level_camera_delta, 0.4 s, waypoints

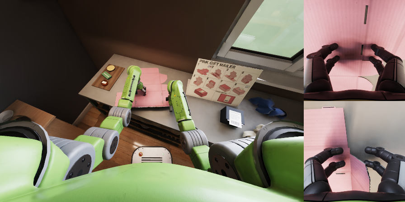R 163 731 375, 10 100 0, 2 0 -100, 46, tips 18 -31 130, 18 31 131, -18 31 130, -18 -31 130. L -116 729 500, 0 100 1, -100 0 -2, 80, tips 18 48 147, 18 -48 146, -18 -48 147, -18 49 147. Base. Head 0 60. Camera 746, 0 87 50, 100 0 0

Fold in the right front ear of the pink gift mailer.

R500502509500500500501t500501500i500500500m500500500r500500501 L499521495498502500497t500500500i500503502m500500500r500492502 B500500500
